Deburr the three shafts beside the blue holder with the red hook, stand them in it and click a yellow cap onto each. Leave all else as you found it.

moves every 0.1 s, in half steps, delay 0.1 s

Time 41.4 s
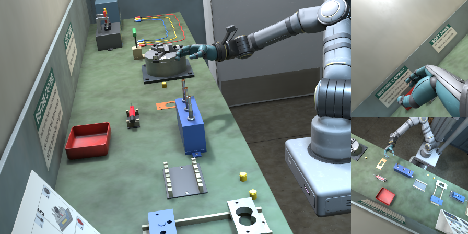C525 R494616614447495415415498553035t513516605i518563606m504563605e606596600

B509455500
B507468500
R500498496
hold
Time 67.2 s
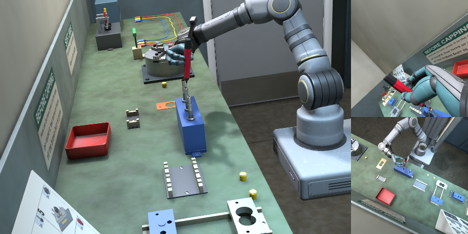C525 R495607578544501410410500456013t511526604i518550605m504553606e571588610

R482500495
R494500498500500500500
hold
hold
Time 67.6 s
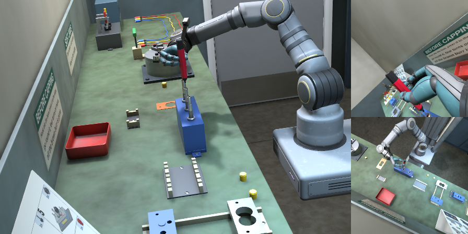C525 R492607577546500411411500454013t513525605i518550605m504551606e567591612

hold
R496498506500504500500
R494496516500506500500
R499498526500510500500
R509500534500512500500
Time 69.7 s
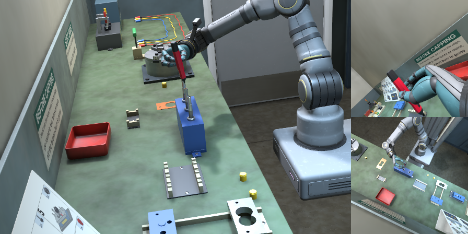C525 R490607576521501402402500479013t515525605i518551606m504550605e576582605

R533500533500512500500
R537502517500510500500
R534500499500510500500
R526500485500510500500
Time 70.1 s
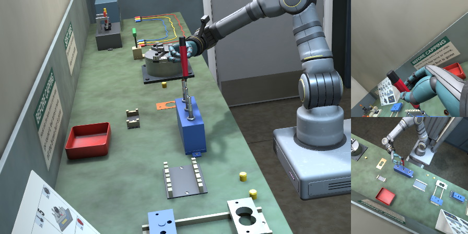C525 R495607582514500401401500486013t512526605i518550606m504552606e580580603

R513498466500510500500t504518494m500494498
R499498454500510500500e508478450
R486500450500510500500
R473502453500510500500t506518495
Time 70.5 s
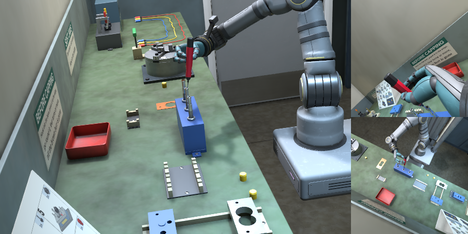C525 R498607578508500400400500492013t510526604i518550606m504553606e583576595

R465502467500510500500
R461502483500510500500
R466500499500512500500
R474500513500512500500t502519494m500498499
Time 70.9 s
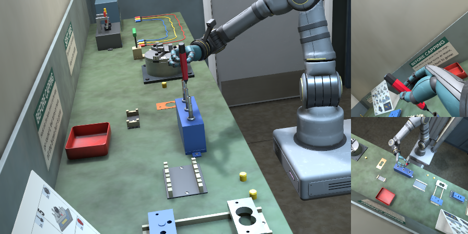C525 R493607572502501400400500498013t513525605i518550606m504551605e582575591

R489498528500512500500
R503496544500512500500
R518496553500512500500
R530498551500512500500
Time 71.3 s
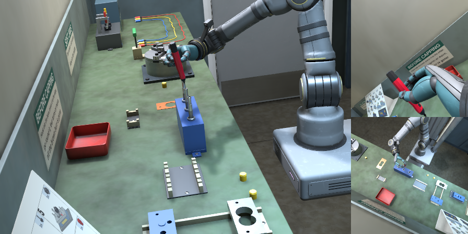C525 R490607576496501400400500504013t515525605i518551606m504550605e582575592

R539502533498510500500
R542502515500510500500
R538502499500510500500
R528502489500510500500
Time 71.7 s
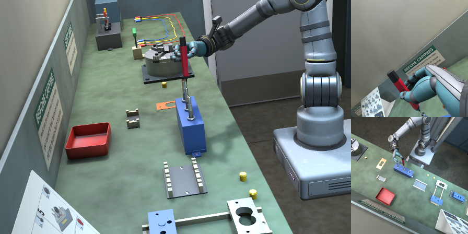C525 R496607582489500401401500511013t513526605i518550606m504551605e583573586

R509500476500510500500
R489496466500510500500
R473496475500510500500m500495498
R466496489500510500500
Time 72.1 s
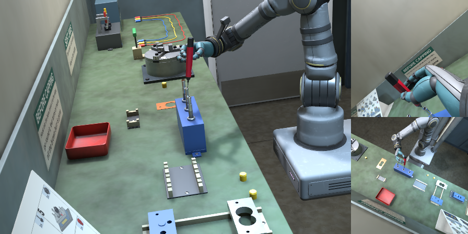C525 R498607579483501401401500517013t511526605i519550606m504553605e580571573

R474498503
R484498505
hold
hold
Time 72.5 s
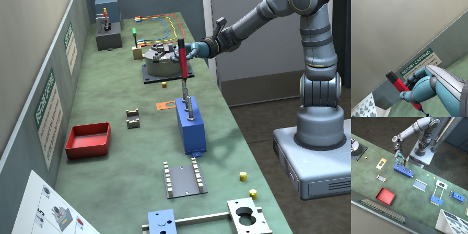C525 R494606578479501402402500521013t513526605i518551606m504551605e580571572

Ri498486494m500498499
hold
R504502490498502500500
R515504470498502498500e474504427
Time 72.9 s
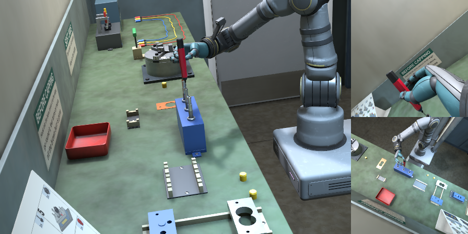C525 R494606578479501402402500521013t513526605i517551606m504551604e580571573

R519504461e471508405
R517504463e475510417
R505504476
R486502488
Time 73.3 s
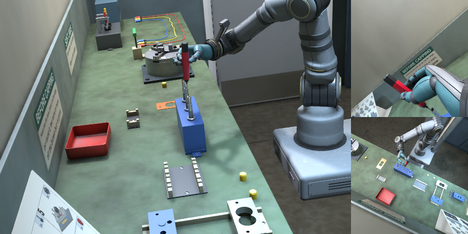C525 R496607573477500403403500523013t510526605i516551606m504553605e576572560

R468502497
R458502505
R464500509t506518494m500496500
R476500507
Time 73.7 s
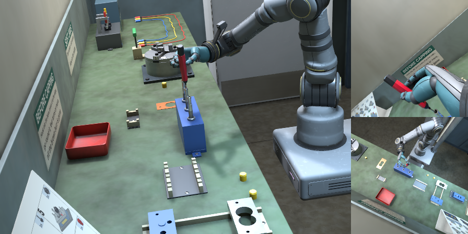C525 R493607572478500402402501522013t511526605i516551606m504552605e577572564

R496498502
R516500495
R532498493
R540498493e480512427
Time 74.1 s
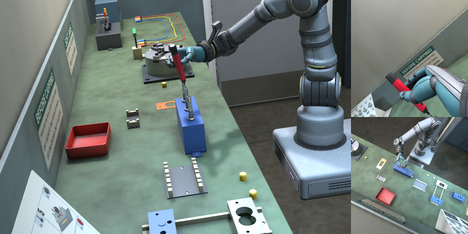C525 R491607572478500402402501522013t514526605i516551606m504551605e578571567

R534498497e486510446
R522498499
R502500500
R482500501i501487495m500494498
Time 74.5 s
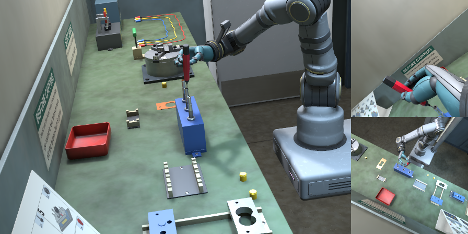C525 R497607572477500403403500523013t510526605i516551606m504553606e575573557

R466500503
R458502507
R466500511
R482498515m500497498
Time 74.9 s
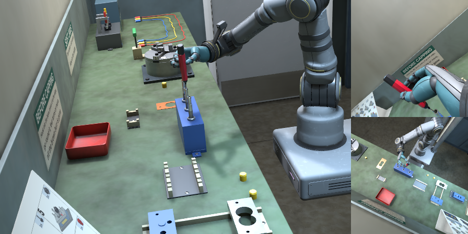C525 R493607572478500402402501522013t513526605i519551606m504552606e577572563

R501496524
R517496533
R521496533t500518493m500498499
R515498522
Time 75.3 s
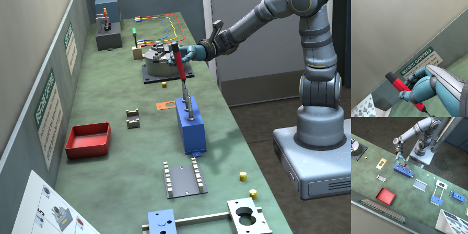C525 R492607575478500402402501522013t515526605i519551606m504551605e579571570

hold
R500500504
hold
hold
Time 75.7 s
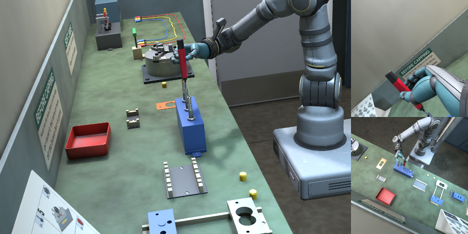C525 R494607578478500403403501522013t513526605i519551606m504552605e579571571

R502484498
R504470496e476506443
R502462506e479504455
R499466524
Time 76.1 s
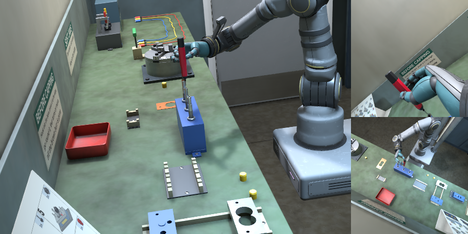C525 R494605578478500403403501522013t513526605i519551606m504552605e578571567

R494478556
R491488582500500502500
R491498588
R494504578
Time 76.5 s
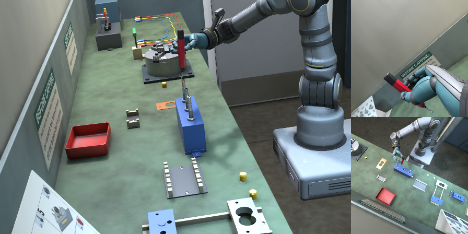C525 R493600584478500402402501522013t512526604i519551606m504553605e581571575

R494508550t504518494i498487495m500495499
hold
R496502508500500500500
hold
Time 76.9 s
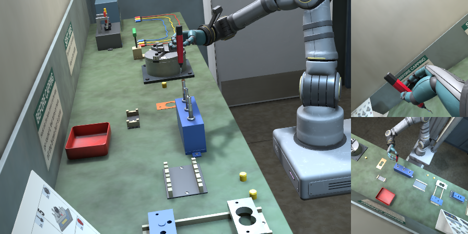C525 R493601595478500402402500522013t512526604i518551606m504553606e587575592

hold
hold
R504500490
R506504484
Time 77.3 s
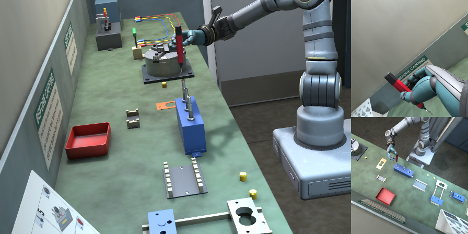C525 R492601595478500402402500522013t512526604i518551606m504552606e587575593

R506508484
R502510490
R500508496
hold
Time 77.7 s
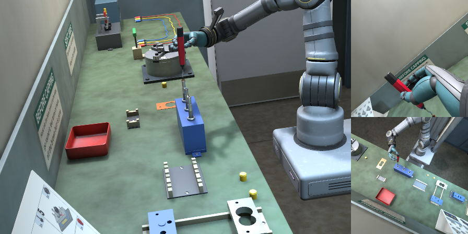C525 R494602593478500402402500522013t512526604i518551606m504552606e587574590

hold
hold
R498506500500500498500t505518494m500495498
R498512502
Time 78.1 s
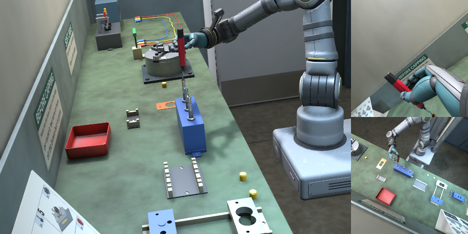C525 R494603592478500402402500522013t512526604i518551606m504552606e587574590

R498516502
R498516502
R498512500
hold
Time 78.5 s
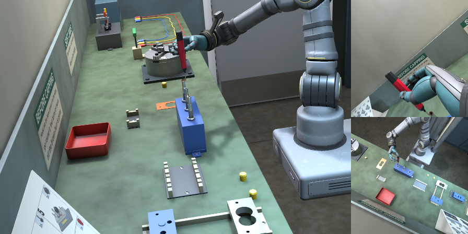C525 R493605593478500402402500522013t514526605i518551606m503552605e587575592

hold
Rt502518494
hold
hold
R500490500
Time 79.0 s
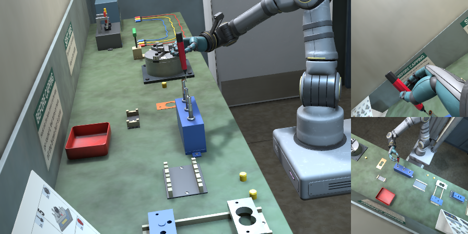C525 R493606593478500402402500522013t514526605i518551606m503551605e587575593

R500482500
R500476500
R498476500
R498482502
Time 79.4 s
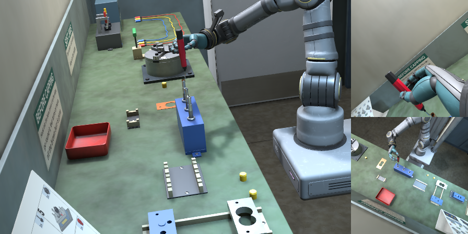C525 R494603592478500402402500522013t513526605i518551606m503551605e587574591

hold
hold
hold
hold
R492504500t501518494
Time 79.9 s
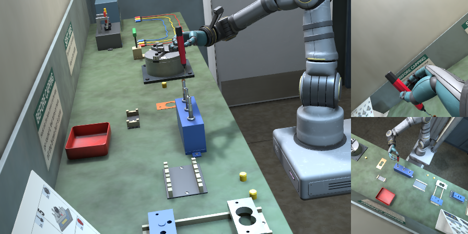C525 R494601593478500402402500522013t513526605i518551606m503551605e587574589

R488506500500500502500
R488508500
R492510500
hold
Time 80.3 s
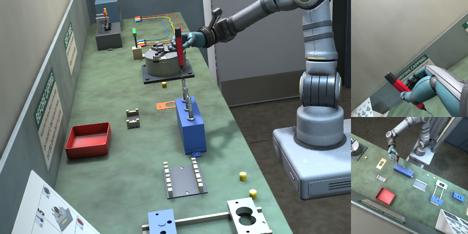C525 R492602593478500402402499522013t512526605i518551606m503552606e587574591

hold
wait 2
R502500500500500498500
R504502498
R504504498
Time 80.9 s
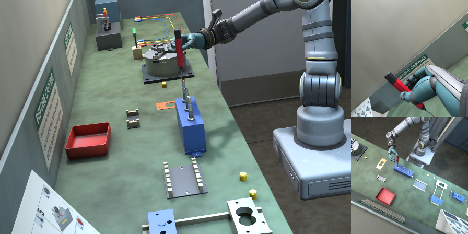C525 R492603592478500402402500522013t512526605i518551606m503552606e587575592

R502508498
R500512500
R498516500
R498512500
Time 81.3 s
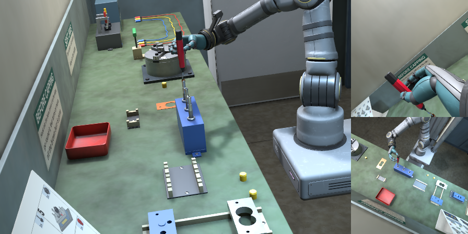C525 R493604592478500402402500522013t512526605i518551606m503552606e587575592

hold
hold
hold
R490502496500496500500
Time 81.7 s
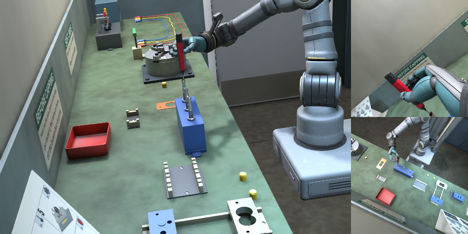C525 R493606592478500402402500522013t512526605i518551606m503552606e587575593

R486504490500494500500
R493506480500490500500
R509506474500490500500
R523504477500488500500
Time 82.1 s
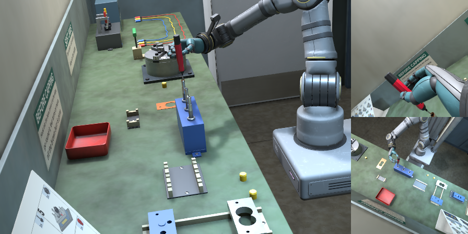C525 R492607590482500402402500518013t512526605i518551606m503552605e587576595

R528504487500490500500
R524500505500488500500
R517498523500488500500
R503496542500488500500t505517495i499489496m500493497
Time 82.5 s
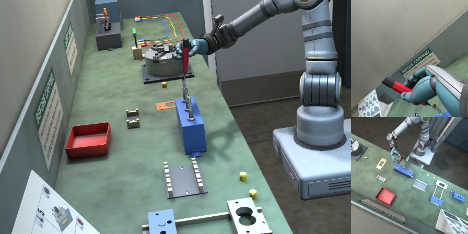C525 R496607588488500401401500512012t510526604i518549605m503553606e587575594

R490498554500488500500
R474500551500490500500
R465502541500490498500
R459504525500490498500
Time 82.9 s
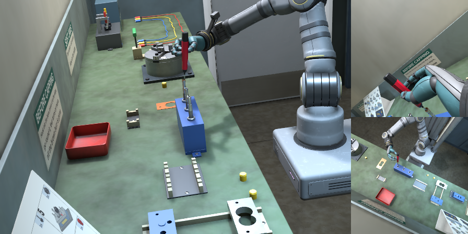C525 R495607596495500400400500505010t512527604i518549605m503551605e586580603

R458504511500490498500
R464502495500490500500t503517494i499488495
R475500479500490500500
R491496462500490500500t501517494i499487495m500499500
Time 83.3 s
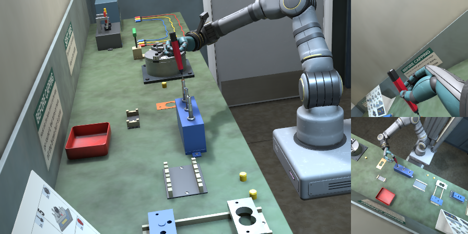C525 R489607598501500400400501499009t515527605i518550605m503548604e581586611

R506496450500490500500e504492490
R522498451500490500500
R531500459500490500500
R537502475500488500500t500511496i500493498m500497499
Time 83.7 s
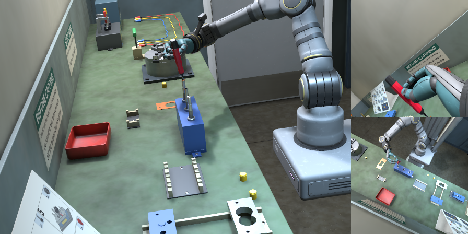C525 R490607591507500400400501493000t514536602i517543603m503548604e581585610

R536502489500488500500i500494498
R530500505500488500500t500505498i500495498
R520500505t500499500i500499499m500501500
Ri500499500
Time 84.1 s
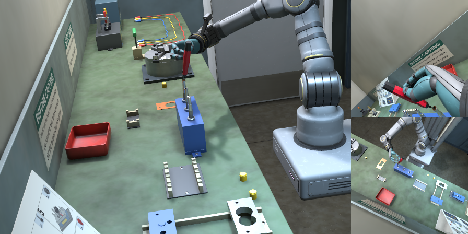C525 R496607590513500401401500487000t514537602i518544604m503549605e583584608

hold
hold
hold
hold
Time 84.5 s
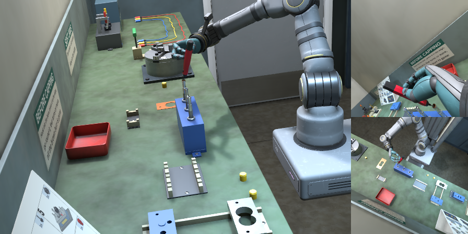C525 R497607590514500401401501486000t514535602i518544605m503551605e583584609

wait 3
R500500502508506508500
R502500506515512516500t500498501i500502500m500499500
R504500512525520527500t499489502i500510501m500506500
R506498514531524533500t499482502i500518501m500513501
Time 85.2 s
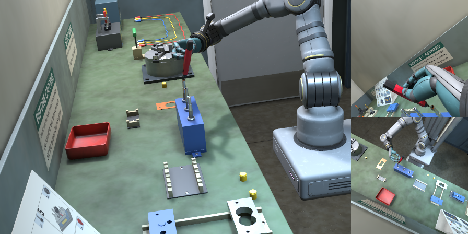C525 R497607590510506401401496490002t514533603i518546605m503551605e584583608

R506500514531524533500t499482501i500517500m500513500
R506500512527522529500i500511500
R502500508517514519500
R500500504t500498500
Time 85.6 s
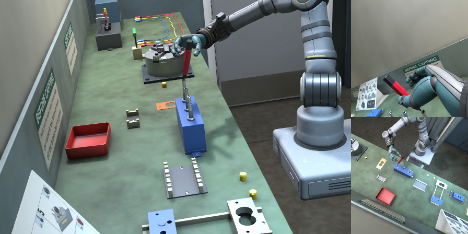C525 R497608593494522403402478501036t512515604i518564605m503564605e588579602

hold
hold
hold
R494504488496500498500t500506500i500495500m500495500
R493510476494500494500
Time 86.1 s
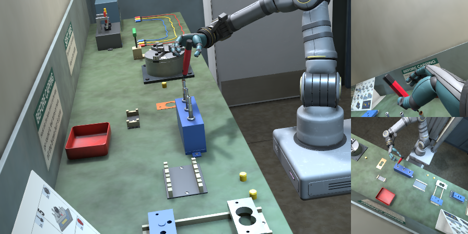C525 R497608593492524403403476502038t512514604i518564605m503565605e588578600

R491512468i500495500m500495500
R493510468t500504500i500495500m500495500
R495506478t500504500i500495500m500495500
R498502488t500504500i500495500m500495500
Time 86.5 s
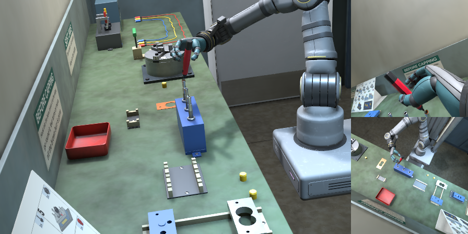C525 R496609588493522403402479502025t512520605i518557605m503558605e588578599

R498500496t500504500i500495500m500495500
Rt500504500i500495500m500495500
Rt500504500i500494500m500495500
Rt500501500i500497500m501500500
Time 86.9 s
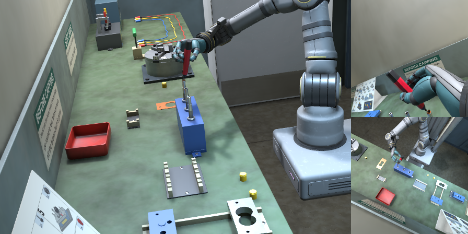C525 R496610587493522403402479503015t512524605i518552606m503552605e588577598

Rt501507498i500496498m500499499
Rt501513496i499493497m500497498
Rt502517494i499490496m500495498
hold
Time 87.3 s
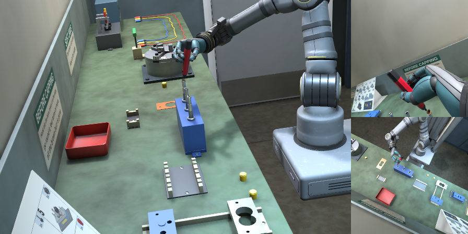C525 R496610587493522403402479503012t513526604i518550605m503552605e588577598

Ri500489496m500495498
hold
R496498504494502496500
R494494508486508490500
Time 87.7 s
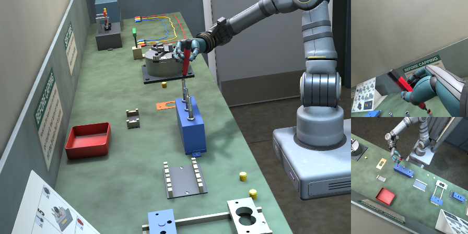C525 R496610587493522403402479503011t513527604i518550605m503551605e588577598

R490488516477514483500
R487486520471520479500
R485486522469522477500
R485488522471520479500
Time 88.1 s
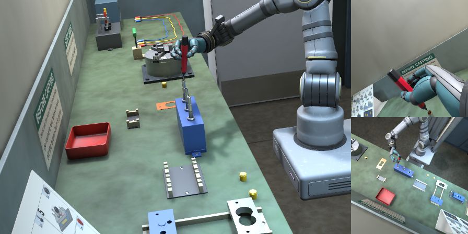C525 R495608589486511402401489512011t513527604i518550605m503551605e588577597

R487492518477516483500
hold
hold
hold
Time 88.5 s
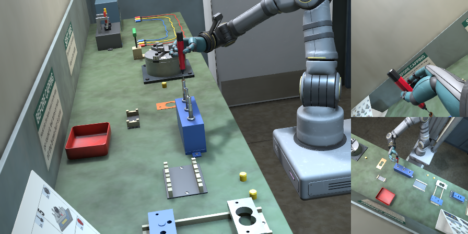C525 R493606592478500402402500522011t513527604i518550605m503551605e588576594

hold
R490500490500496500500
R485502482500494500500
R491504472500490498500
R507504470500490498500
